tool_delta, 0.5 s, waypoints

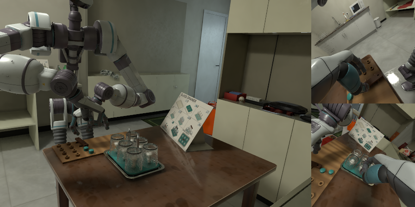R -257 378 933, 0 100 -1, 84 1 54, 0, tips 44 96 117, 40 136 150, 7 50 80. L -376 475 1170, 0 100 2, 80 -1 60, 38, tips 21 -28 154, 34 -87 154, 9 -87 155. Base. Camera 572, 2 24 97, 100 -7 0

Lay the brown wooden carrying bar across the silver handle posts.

R500500500t500500500i500500500m500500500 L505495563500500492499t500500500i500501500m500500500 B500500500
